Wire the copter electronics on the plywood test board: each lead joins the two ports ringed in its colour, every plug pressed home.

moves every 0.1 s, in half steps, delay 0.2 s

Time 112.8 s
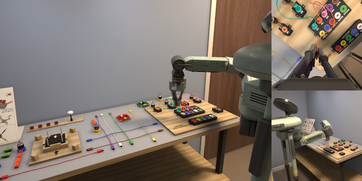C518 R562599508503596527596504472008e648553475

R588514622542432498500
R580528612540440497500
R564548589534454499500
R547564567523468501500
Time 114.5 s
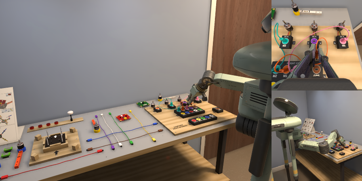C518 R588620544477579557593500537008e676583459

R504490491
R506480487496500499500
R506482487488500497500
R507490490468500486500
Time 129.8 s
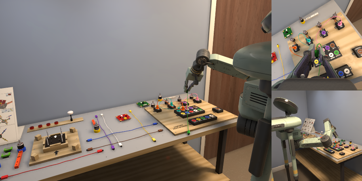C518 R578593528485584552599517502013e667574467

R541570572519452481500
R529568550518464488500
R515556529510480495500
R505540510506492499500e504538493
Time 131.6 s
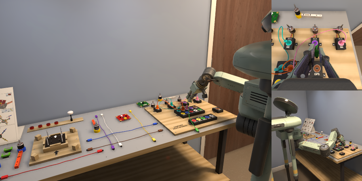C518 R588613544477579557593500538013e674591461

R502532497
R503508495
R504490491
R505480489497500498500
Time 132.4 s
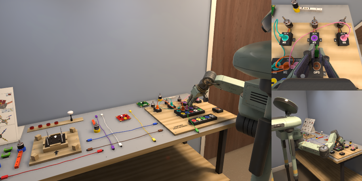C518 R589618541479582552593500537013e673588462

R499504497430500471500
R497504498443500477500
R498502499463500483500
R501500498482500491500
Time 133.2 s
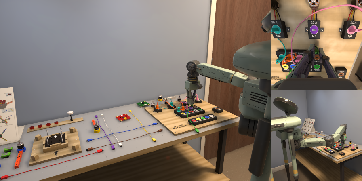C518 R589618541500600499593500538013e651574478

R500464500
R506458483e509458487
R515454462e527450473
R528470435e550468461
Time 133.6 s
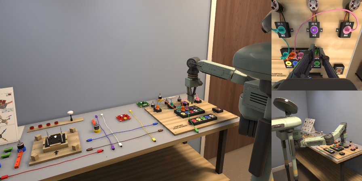C518 R589612541499600500593501537012e651569477

R532496421e564494453
R526514438
R515518462
R504516486
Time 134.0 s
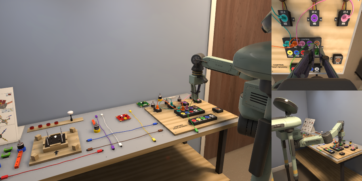C518 R594607528500600501593500537012e662565469

R503510495
hold
R501502498
hold
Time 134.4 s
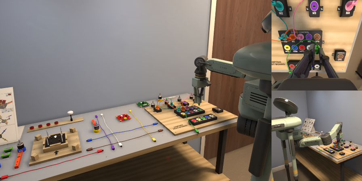C518 R596610525500600500593500537012e664566468

hold
hold
hold
hold
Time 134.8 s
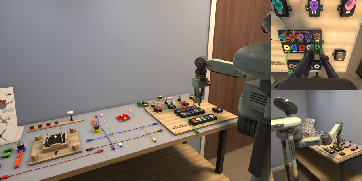C518 R596610525500600500593500537012e664566468

hold
hold
hold
hold
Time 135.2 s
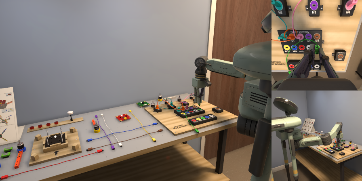C518 R596610525500600500593500537012e664566468

hold
hold
hold
hold
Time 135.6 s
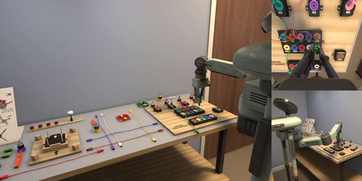C518 R596610525500600500593500537012e664566468

hold
R504512493509500504500
R507522486517500506500
R506524487514500504500
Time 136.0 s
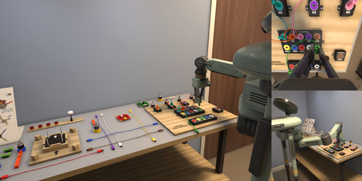C518 R596610525499600500593500537012e665567467

R503518495
R499514502
R501510503
R498508503
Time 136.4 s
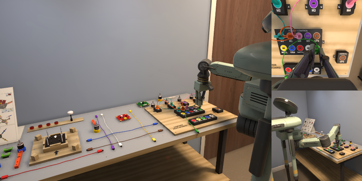C518 R597614523497600508593500537012e669569464

R498508503
R499512502
R500514500502500501500
R500518500
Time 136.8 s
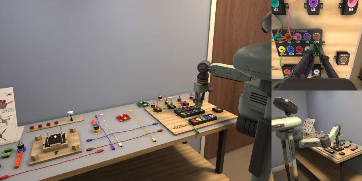C518 R596616523497600508593500537012e669570464

R500524500
hold
hold
hold
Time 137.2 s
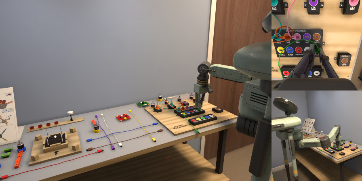C518 R596618523497600509593500537012e670571464

hold
R502518501
R502520501
hold
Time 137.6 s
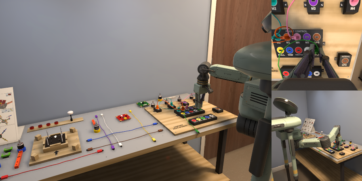C518 R596618523497600509593500537012e670571464

hold
hold
hold
R500510500
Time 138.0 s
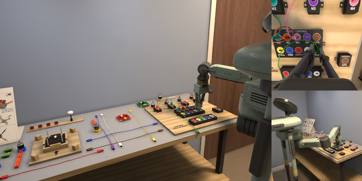C518 R596618523497600509593500537012e670571464

R500502500
R500500500
R500498500
hold
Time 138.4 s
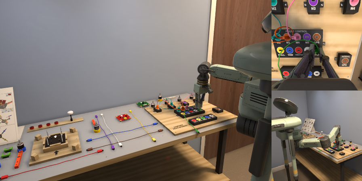C518 R596618523497600508593500537012e670571464

hold
hold
R500498500500500500510
R500498500500500500507
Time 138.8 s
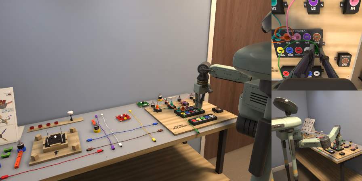C518 R596618523497600508593500537012e670571464

hold
hold
hold
hold
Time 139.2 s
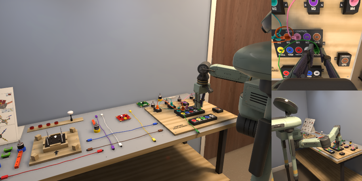C518 R596618523497600508593500537019e670571464

hold
hold
hold
hold
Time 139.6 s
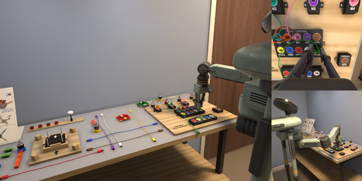C518 R596618523497600508593500537019e670571464

R500482500
R501458498
R497426493
R491412480
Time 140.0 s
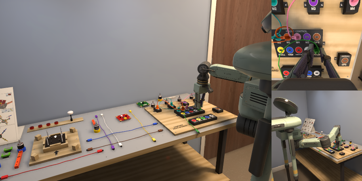C518 R596615523497600508593500537019e669569464

R473424446496498499500
R458450411494498498500
R444476380495498497500
R438492364495498497500
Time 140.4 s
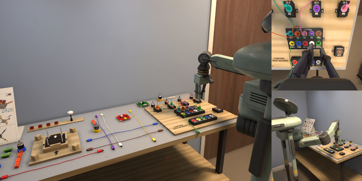C518 R593599516497600507593500538019e668561463

R437504359492498497500
R440516365491498499500
R449544388491498499500e481492514
R460568414e482504517
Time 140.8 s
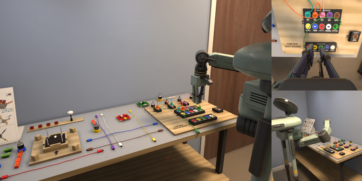C518 R581598488499600504592499539019e666556463

R474566445494498498500e489512517
R484552466
R493528486
R497512493499500502500
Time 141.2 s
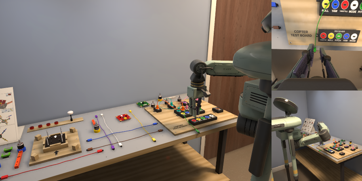C518 R573609473501600501592499540019e663557466

hold
hold
hold
R506516483
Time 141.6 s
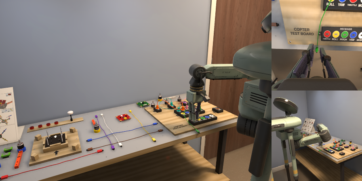C518 R573612472500600500592500540019e663558466

R513534465502500501500
R520542455
R517540459502502501500
R509536475
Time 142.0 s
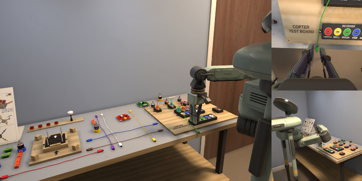C518 R575616467500600501592500540019e666560464

R504534491
R500532500
R500530500
R500522500
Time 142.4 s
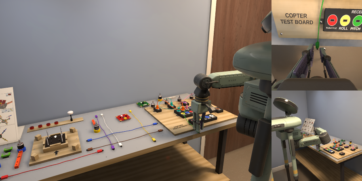C518 R576624463499600501592500539019e667563464

R500512500
R499506502
hold
hold
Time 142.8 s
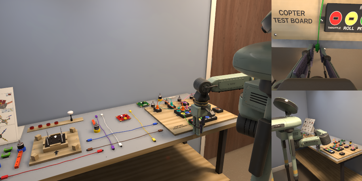C518 R576628463499600501592500539019e667564465

R500500500500500500489
hold
hold
hold
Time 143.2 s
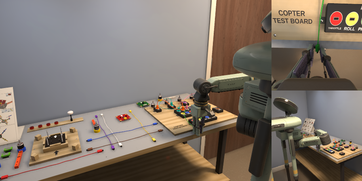C518 R576628463499600501592500539015e667564465

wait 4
R500500500500500500497
hold
hold
hold
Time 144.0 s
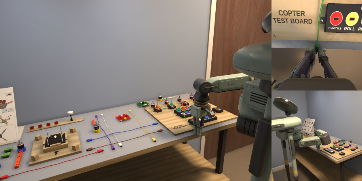C518 R576628463499600501592500539008e667564465

hold
hold
R502484501502500501500
R502464501503500502500
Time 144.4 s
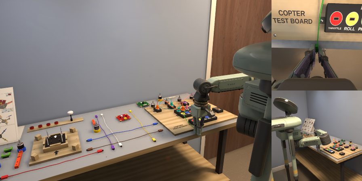C518 R576628463499600501592500539007e667564465

R500432500511500505500
R497404501516500508500
R495392504520504510500e512454467
R490396508518514512500e504450469
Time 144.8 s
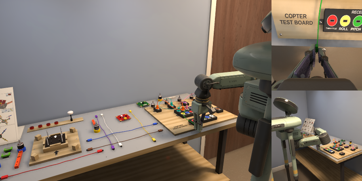C518 R576618463497600506592500539007e669559461

R472426517510538514500e483458494
R452460526499564516500e462474525
R437482535492584519500e441490550
R433496537491590518500e436502558
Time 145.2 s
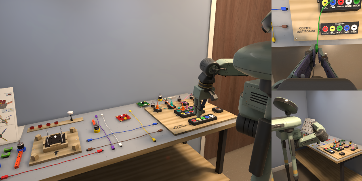C518 R572600465490598518597506522007e666551460

R440514533488582514500e439510553
R452530526486566510500e452506538
R470554514484540502500
R487574506484518495500
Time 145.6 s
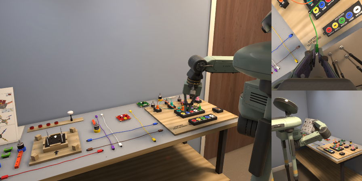C518 R560600472490598516592515464007e654552470

R497586501485504490500
R503584499485500490500
R502566497487500491500
R501544498492500495500
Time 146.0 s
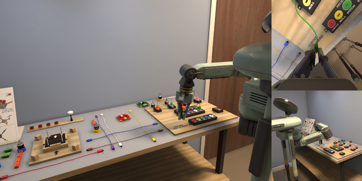C518 R557618474497600504587505451007e649557475

R500522500
R500506500498500499500
hold
hold
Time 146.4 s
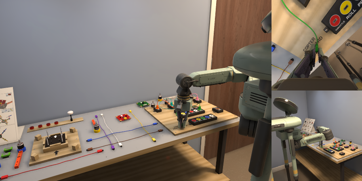C518 R557624473500600500587500450007e648560477

R500500500
R500504500
R500508500
R500508500
R500508500
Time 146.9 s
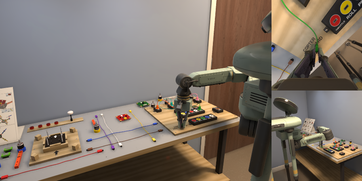C518 R557624473500600500587500450007e647560477

R500506500
R500504500
R500500500
hold
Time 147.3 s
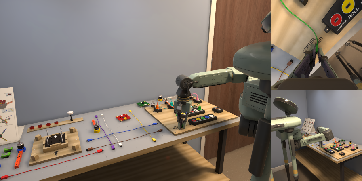C518 R557625473500600500587500450007e647560477

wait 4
R500500500500498500513
hold
hold
R500498500
R500490500
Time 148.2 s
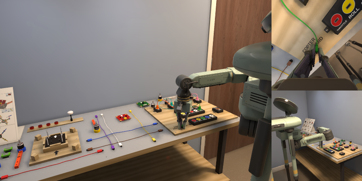C518 R557625473500600500587500451015e647560477

R500476500
R500456500
R500444500
R500460500
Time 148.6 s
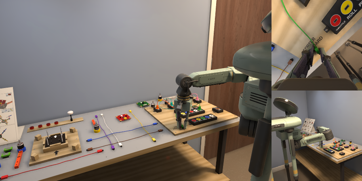C518 R557622473500600500587500451020e648558477

R500486500
hold
hold
hold
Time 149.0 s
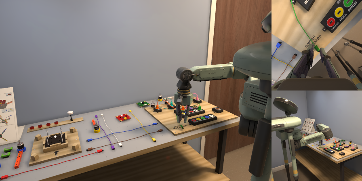C518 R557615473500600500587500451020e647556476

hold
R500480500
R500458500
R504440505
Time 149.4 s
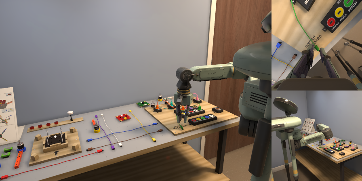C518 R557615473500600500587500451020e647556476

R507444512
R515490524
R520544535
R520564532
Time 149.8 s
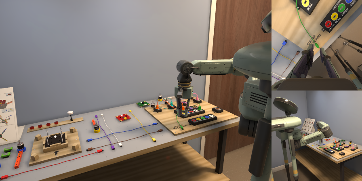C518 R558604475500600500587500451020e649553474

R512550522
R508528510
R504512505
hold
